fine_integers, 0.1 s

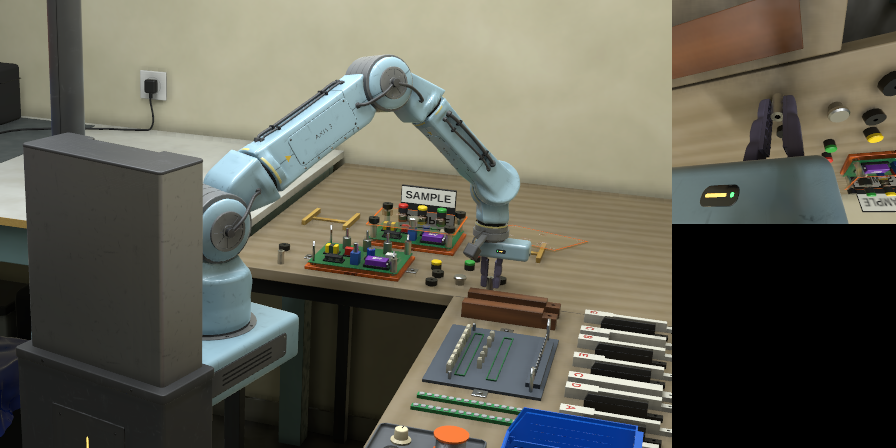R 598 -277 30, 0 0 -100, -24 97 0, 12. Base. Camera -1338 -1069 775, 82 48 -30, 52 -85 4
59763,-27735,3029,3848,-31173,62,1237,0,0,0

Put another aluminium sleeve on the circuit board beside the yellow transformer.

59962,-25376,5585,3848,-31173,69,0,-2,0,0
